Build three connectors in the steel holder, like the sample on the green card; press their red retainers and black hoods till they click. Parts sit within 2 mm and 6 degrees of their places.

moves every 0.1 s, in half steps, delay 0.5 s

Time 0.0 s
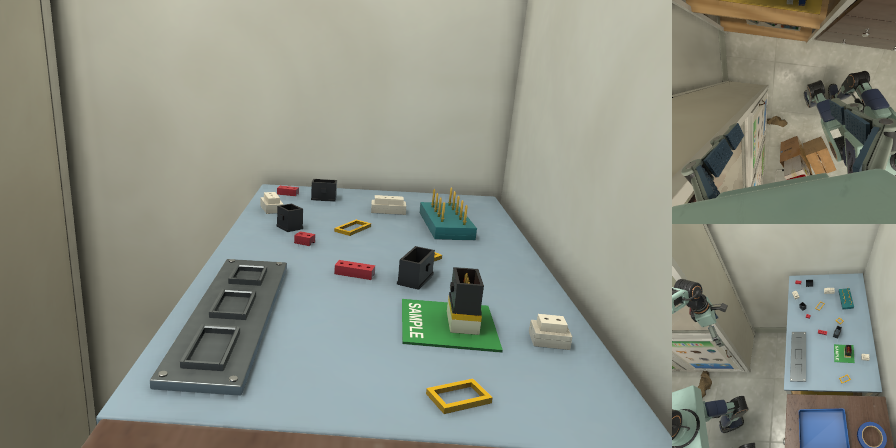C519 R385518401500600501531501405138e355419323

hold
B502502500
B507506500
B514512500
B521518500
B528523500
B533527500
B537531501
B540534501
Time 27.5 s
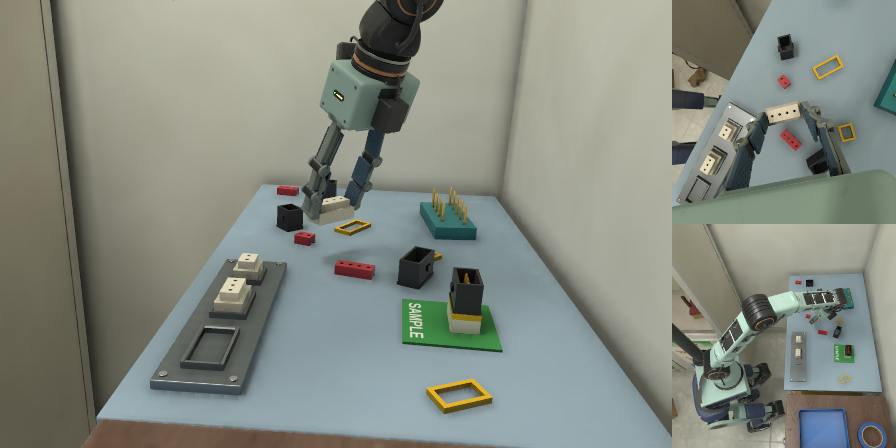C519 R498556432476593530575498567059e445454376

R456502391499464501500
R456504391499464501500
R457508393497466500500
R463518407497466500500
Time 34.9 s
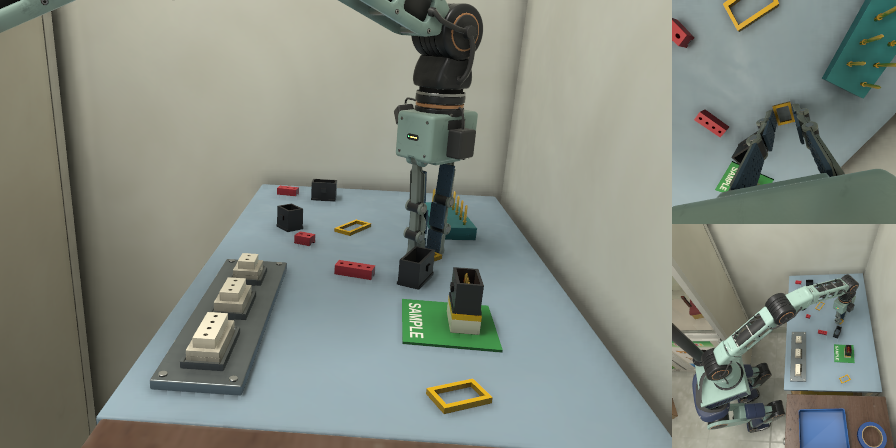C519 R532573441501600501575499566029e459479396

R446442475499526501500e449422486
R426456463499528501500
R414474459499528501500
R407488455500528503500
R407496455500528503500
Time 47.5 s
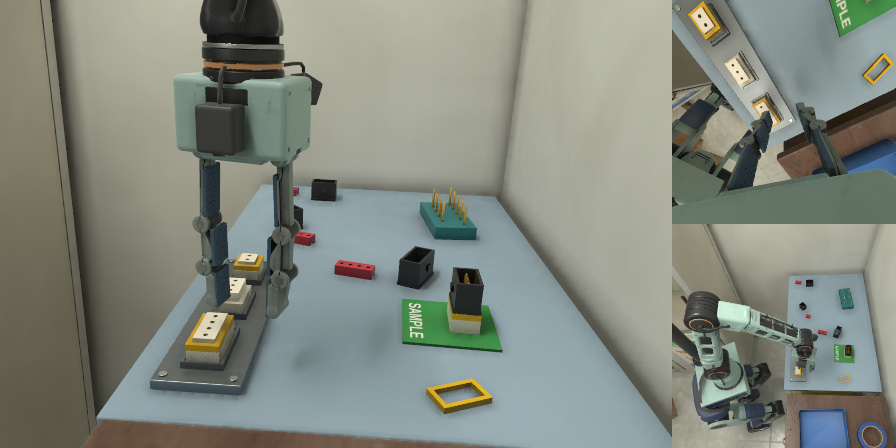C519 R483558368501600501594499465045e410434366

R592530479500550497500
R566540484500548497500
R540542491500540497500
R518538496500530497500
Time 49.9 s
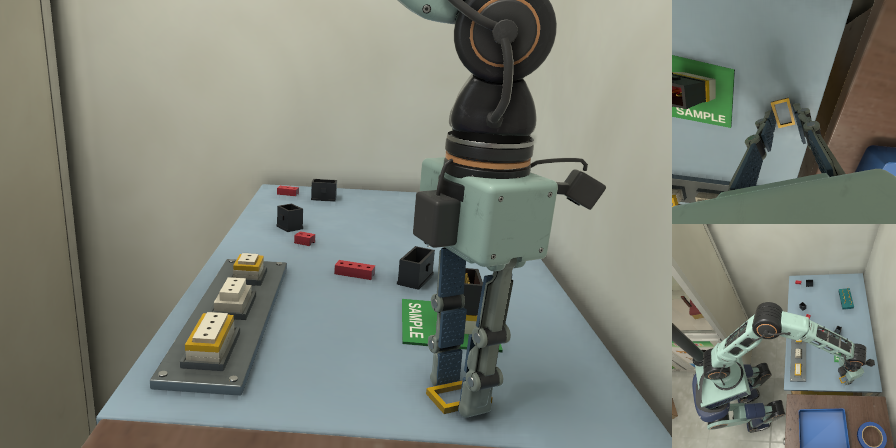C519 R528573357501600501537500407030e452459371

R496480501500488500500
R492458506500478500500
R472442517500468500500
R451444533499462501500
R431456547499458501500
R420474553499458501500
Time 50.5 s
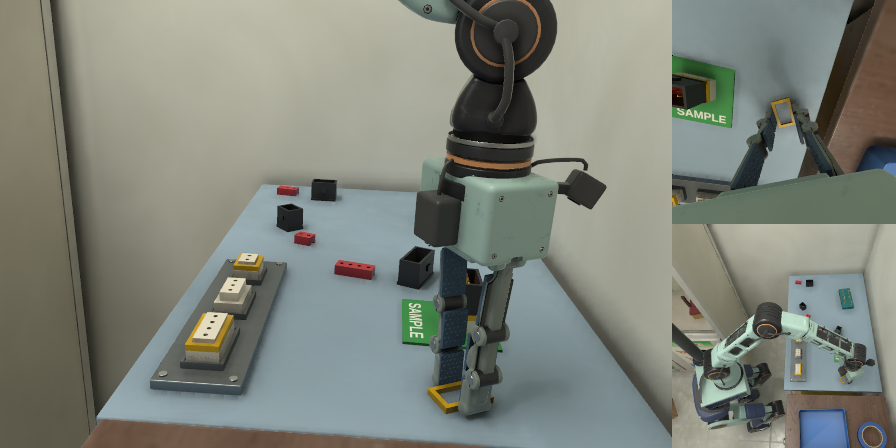C519 R528573358501600501537500407029e452459371

R414490555501458501500
R411496558501458501500
R412500557500458503500
R412500557500458503500
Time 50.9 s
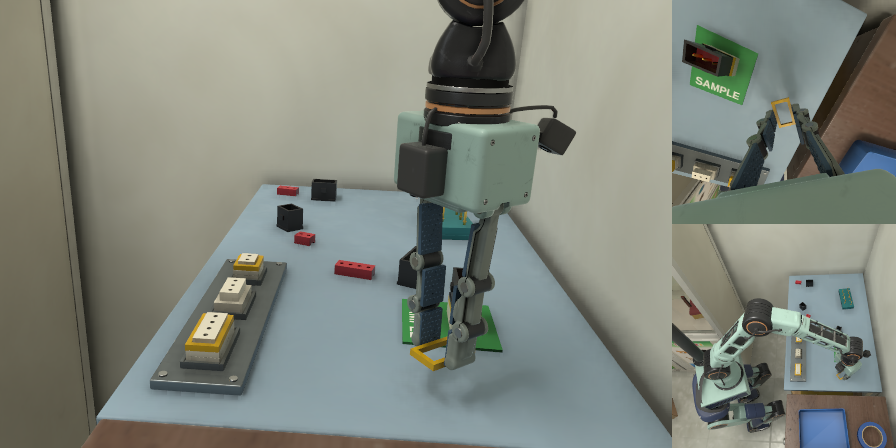C519 R522563361502600500557499418029e443451371

R412500557501458501500
R415502554500460500500
R424504548499460501500
R432508543500458503500
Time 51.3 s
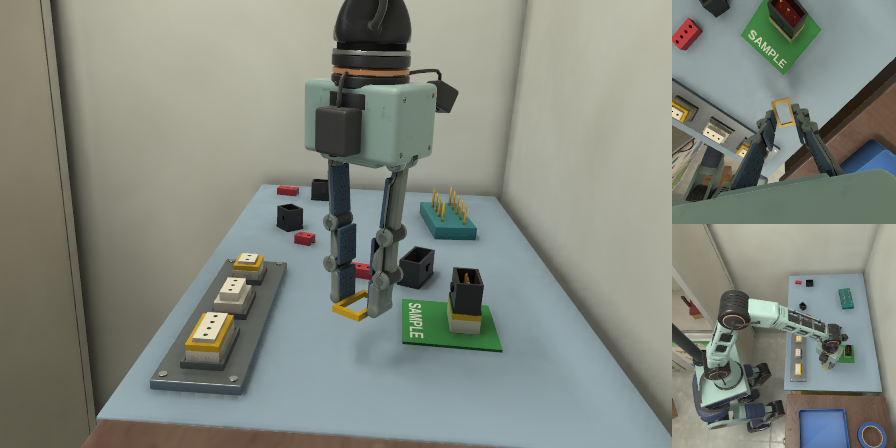C519 R504559373502600501580499440029e428442372

R452512531501466501500
R469514520501474501500
R486510511501486501500
hold
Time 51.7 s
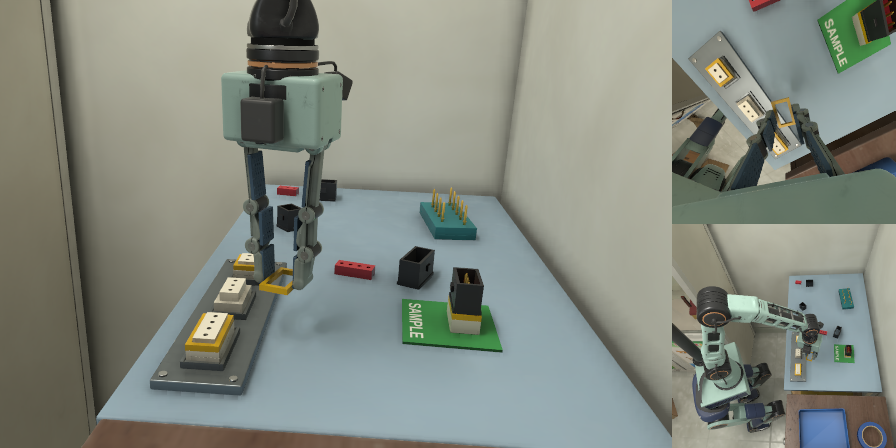C519 R485559385502600501595498467029e415436371

hold
R501500499500500500500
hold
R499506499
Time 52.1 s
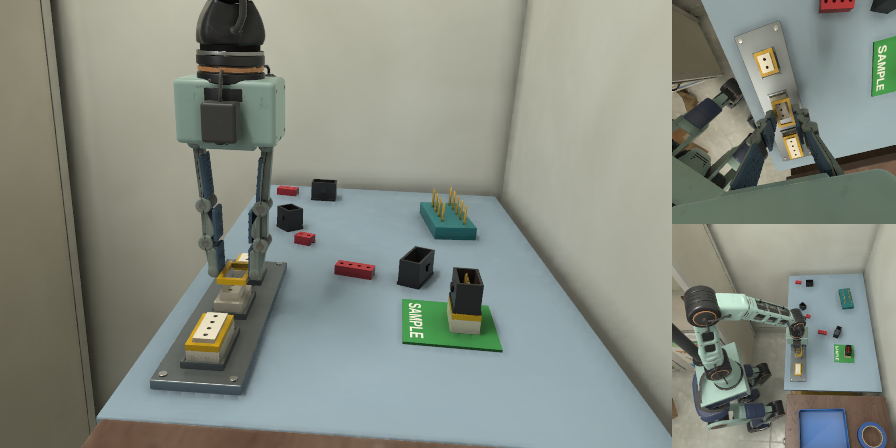C519 R473562392502600501600498493029e409434371

R499512499
R499514499500502500500
R500512500
R500510500
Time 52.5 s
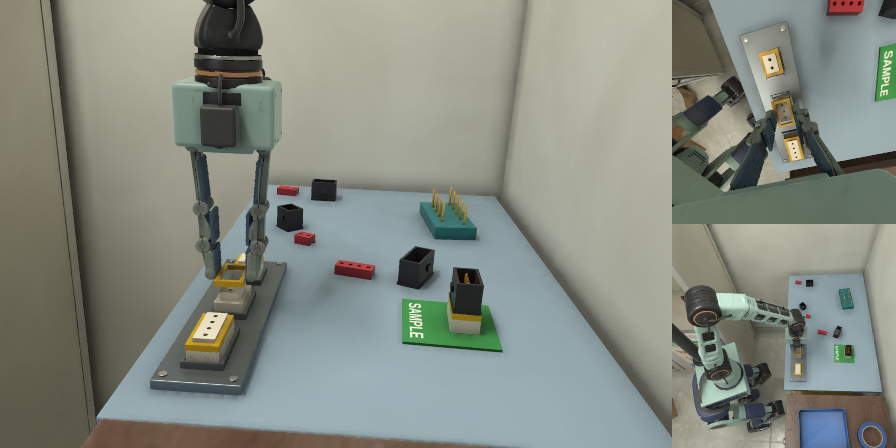C519 R473562393501600501600499495029e409435371

R500510500
R500508500
R500508500
hold
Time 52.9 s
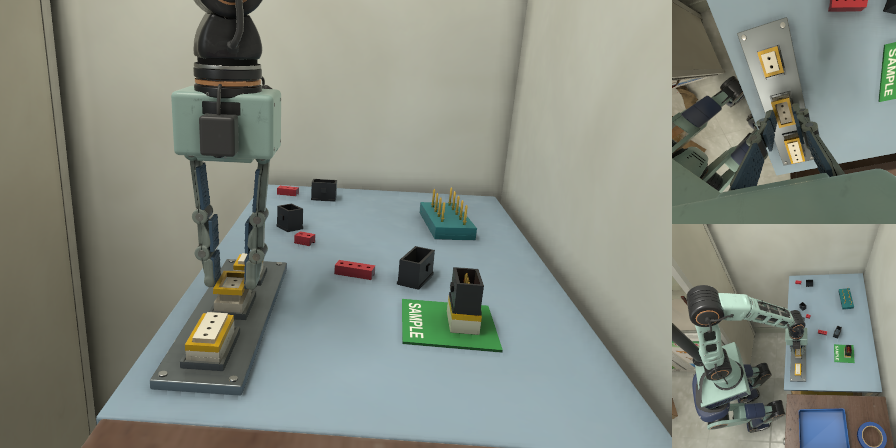C519 R473565393501600501600499494029e410435371

hold
hold
hold
R500502500500500500512
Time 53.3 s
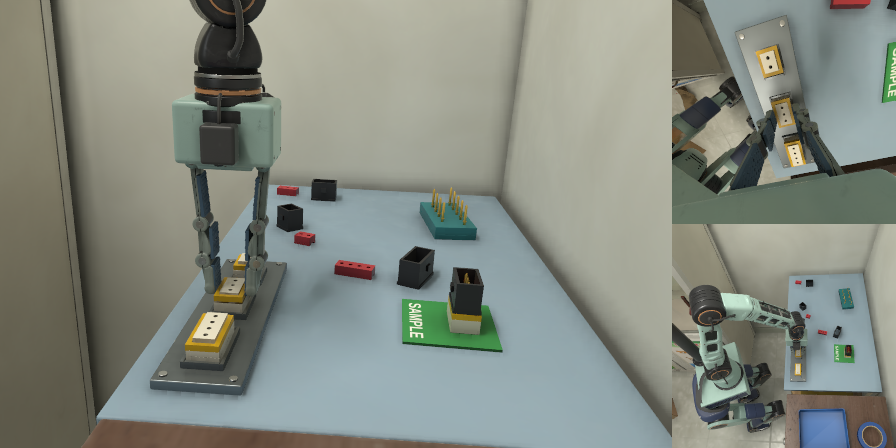C519 R473566393501600501600499494029e412435372

hold
hold
hold
hold
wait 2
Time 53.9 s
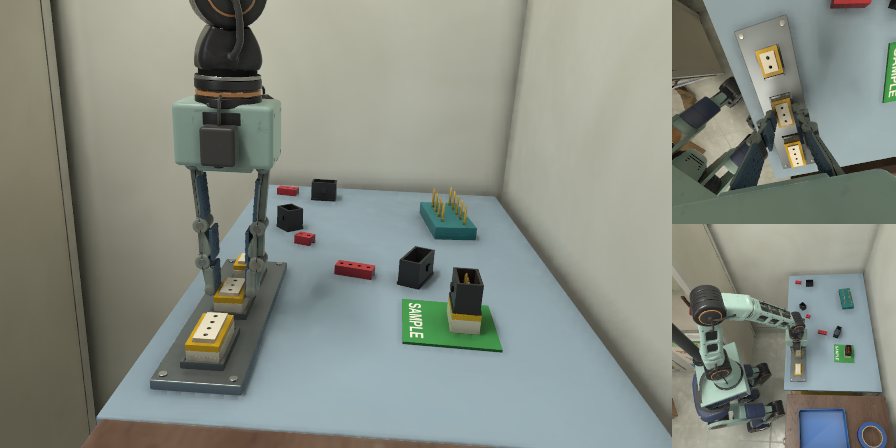C519 R473567393501600501600499494029e412436372

hold
R501480501504500499500
R506458508507502499500
R523448528511504497500
R543452554514506497472
R560466573516506499500
R570480586516506499500
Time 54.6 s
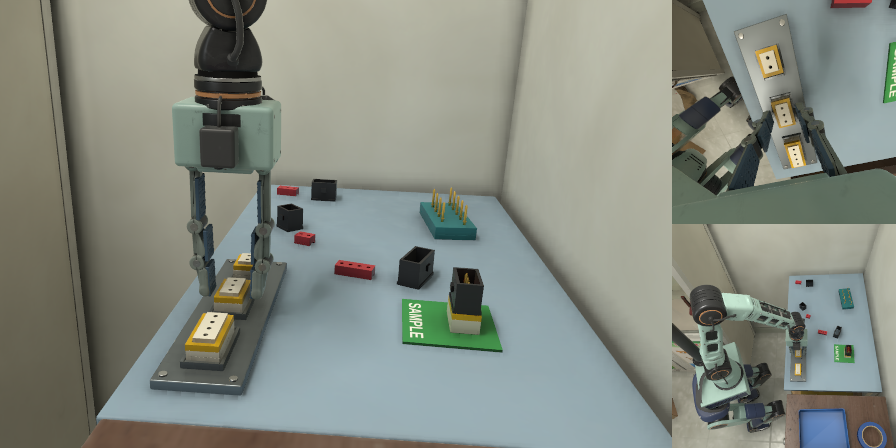C519 R473567393501600501600499494041e412436372

R574492590516506496500
R574498593516506496500e554526534
R574500593517506497500e555528535
R575500595518506496500
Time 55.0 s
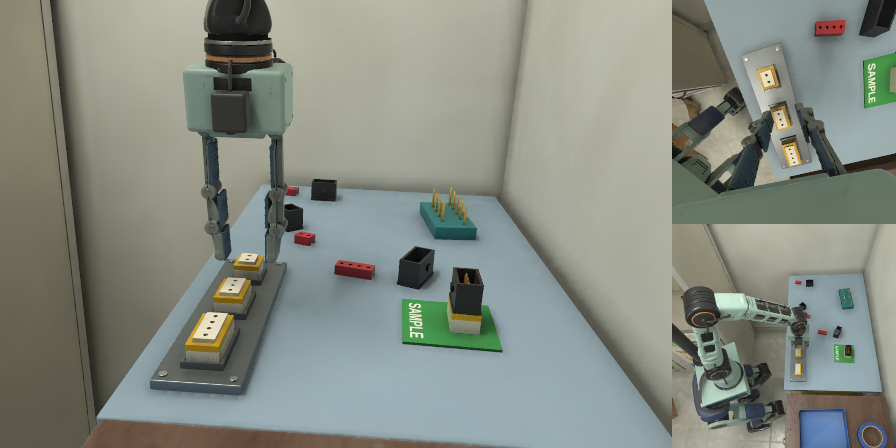C519 R478557399503600509600498491040e409434370

R575500592517506494500
R574500593517506494500
R575500595517506494500
R577500593517506494500
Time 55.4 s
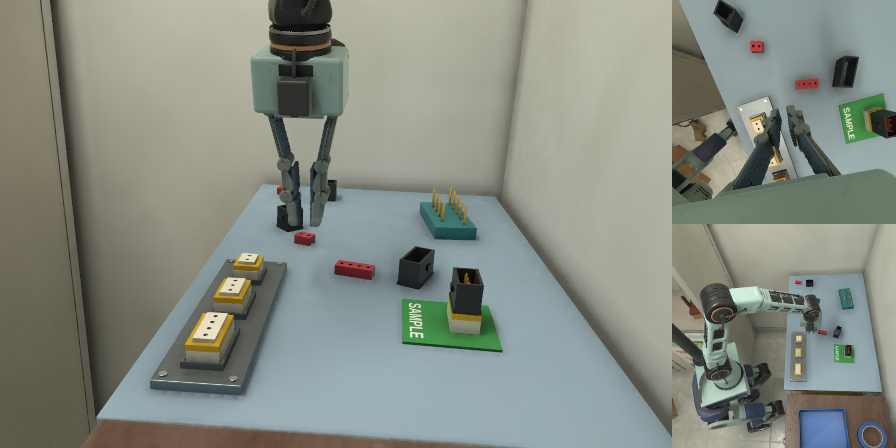C519 R493554418505598520599498487013e420439376

R574500593517506494500
R574500593517506494500
R574500593517506494500
R577500593517506494500
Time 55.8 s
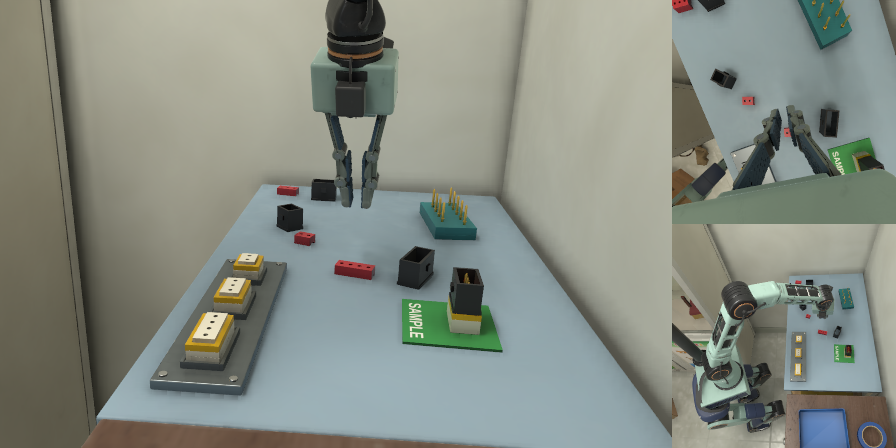C519 R509554438508595531598498482013e433447383

R575502592518508496500
R574502593518508496500
R564506580517506494500
R554508565517506494500
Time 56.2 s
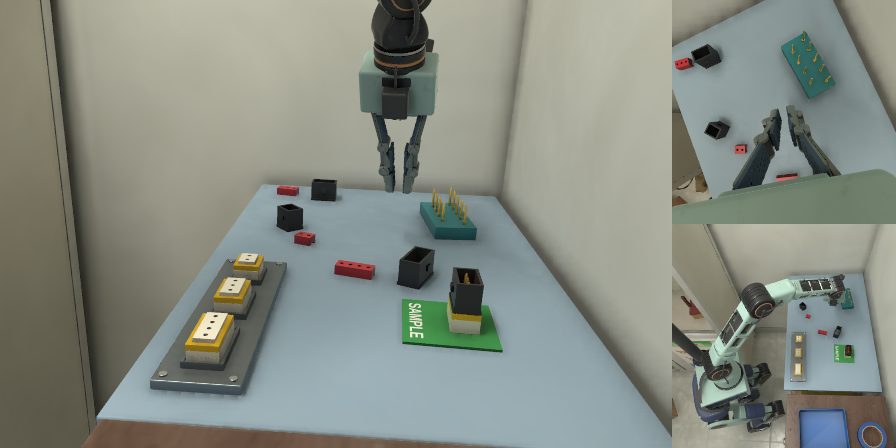C519 R525554459512590541597497478013e445458391

R540512545514506494500
R526514531513504496500
R513508516
hold
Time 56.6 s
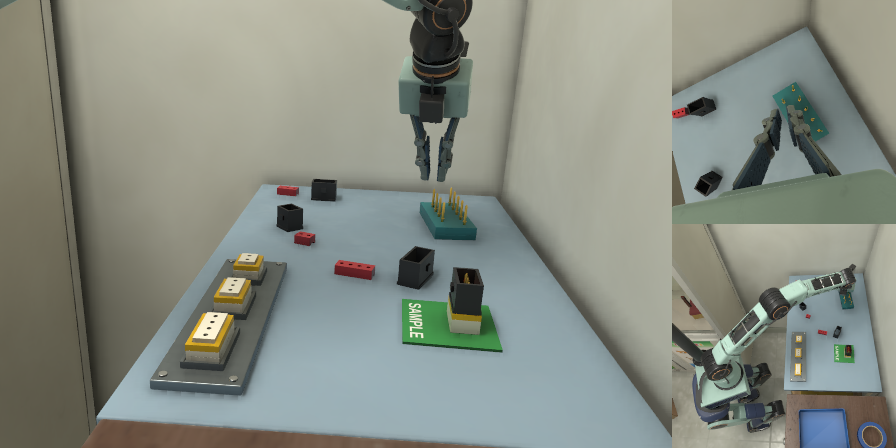C519 R540554479515585551596499473013e456476399

R503498500501502499500
R500500500
hold
hold
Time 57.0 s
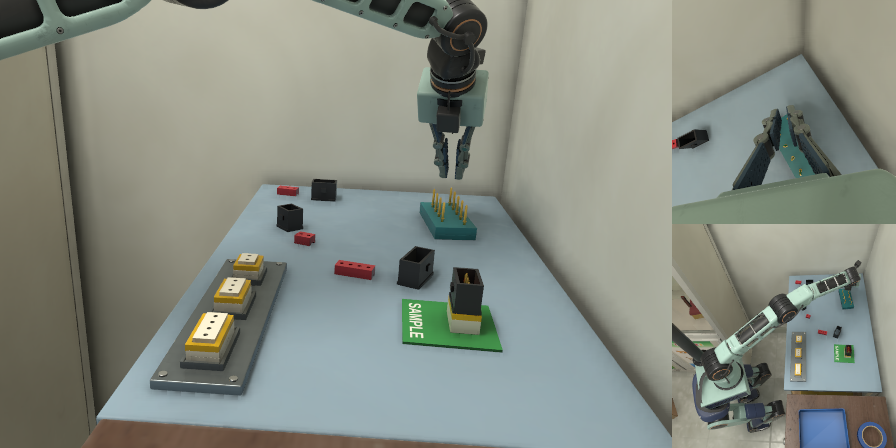C519 R549556489519579558595499470013e461490403

R500516500
R500530500
R500536500
R500530500
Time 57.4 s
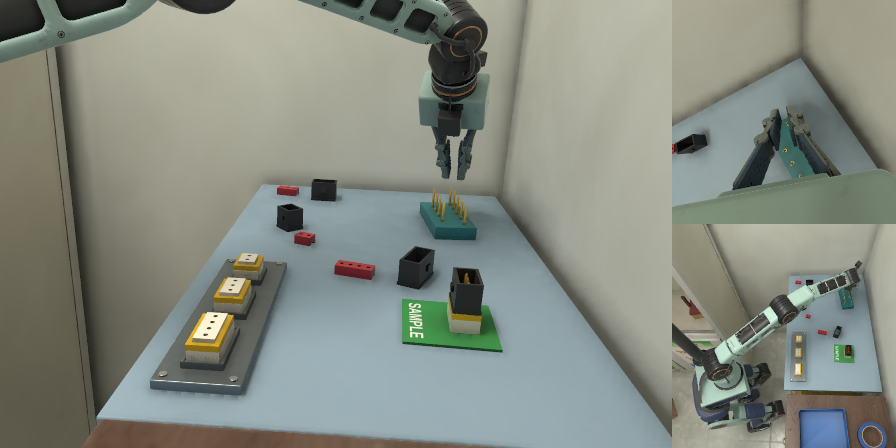C519 R550556490520578559595499469013e461490403

R500522500
R500516500
hold
R501504499
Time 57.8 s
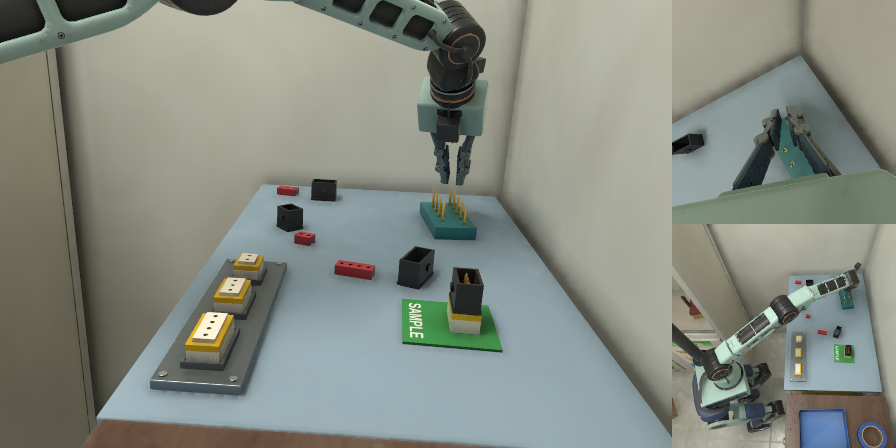C519 R550560490520578559595499469013e461491403

R501500499499500499487
R500500500
hold
hold
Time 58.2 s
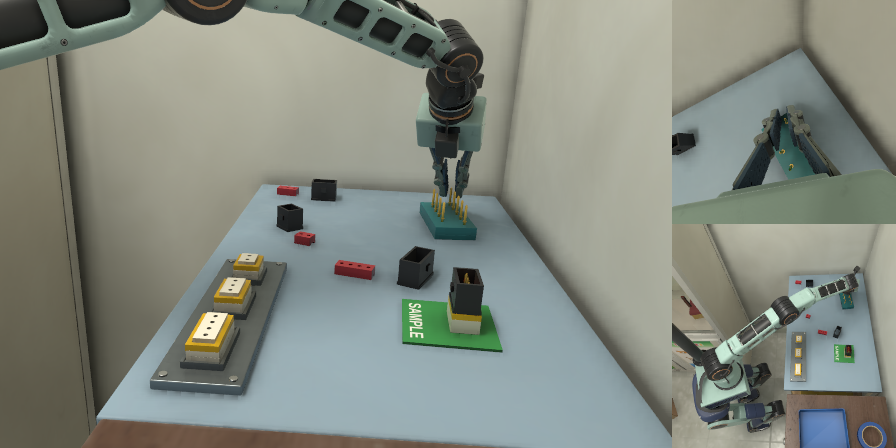C519 R550565490520578559595499469013e462493403

hold
hold
hold
hold
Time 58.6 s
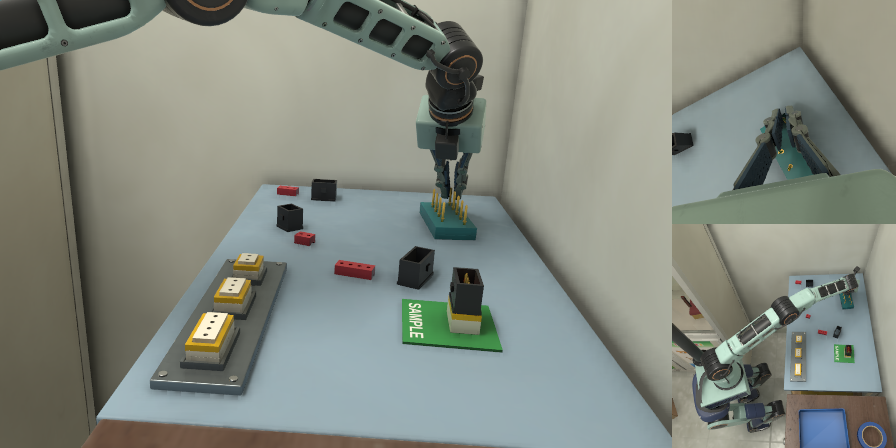C519 R550565490521578559595499469004e462493403

R499480499500498500500
R497456494
R483440477500496500500
R466442455499494501500e474416466
R447454428500494503500e465396445
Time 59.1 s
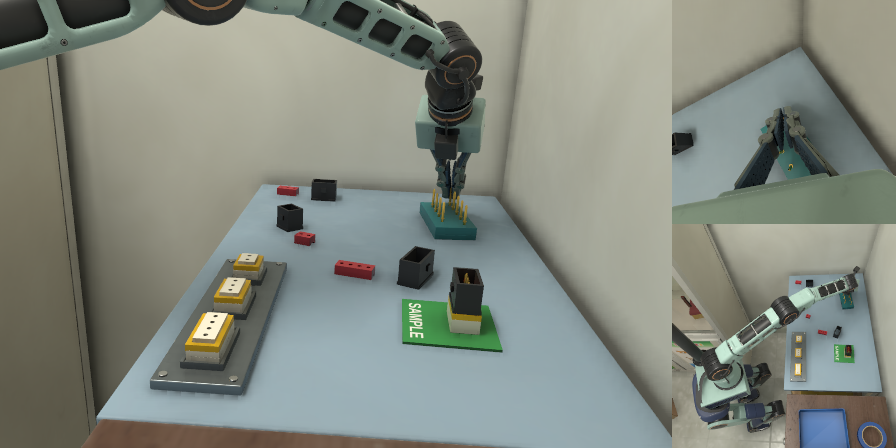C519 R550565490521578559595499469003e462493403

R429472410500492503500e459392428
R422488400499492501500
R419496397499492501500
R421502398500492503500
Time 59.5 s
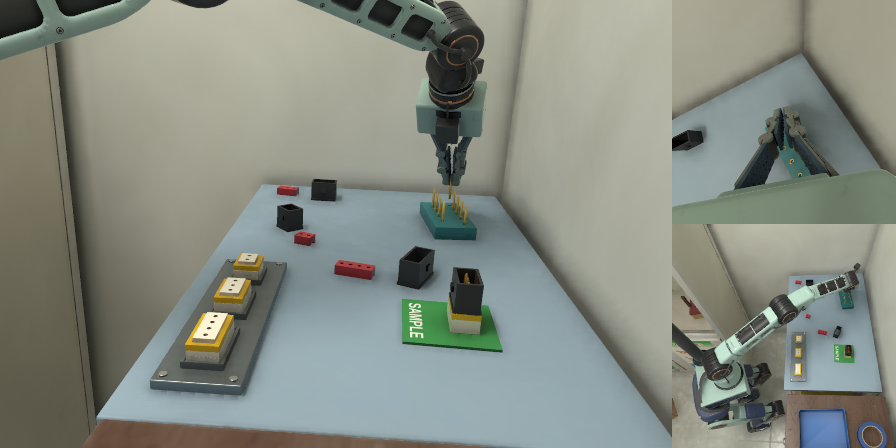C519 R548558488520578559595498470003e461486401

R421502398499492504500
R421502398497492503500
R421500398499492501500
R422500400500492503500
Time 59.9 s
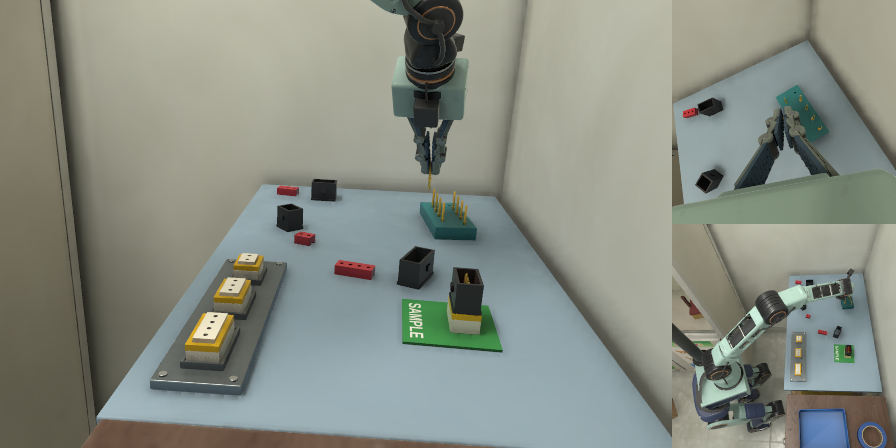C519 R535551470518578560597498474003e452464387

R422500400500492503500
R423500401500492503500
R423500401500492503500
R425502403500492503500
